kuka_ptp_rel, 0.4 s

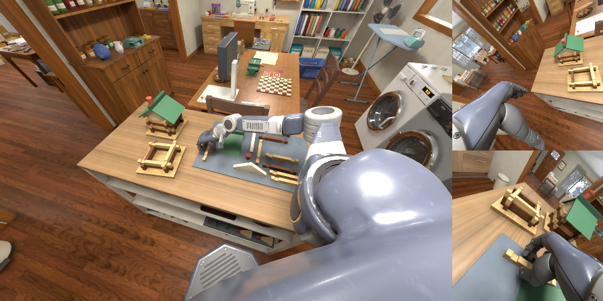R joints 48 76 -108 75 103 -32 -33, 569 -177 42, 4 5 -100, 66 75 6, 22, tips 15 28 124, 23 65 125, 6 66 126, -10 40 66, -22 39 60. L joints 61 94 -41 97 78 -107 30, 465 306 427, 0 0 -100, -100 0 0, 96, tips 15 12 123, 21 -106 124, 4 -106 125, -13 -107 122, -28 -104 102. Torso joints 630. Base. Head -28 51. Camera 101 -35 645, 55 -30 -78, -47 -88 0

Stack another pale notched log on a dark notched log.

R: PTP_REL {A1 -0.22, A2 -0.95, A3 -0.08, A4 -0.68, A5 -0.35, A6 0.30, A7 -0.49}
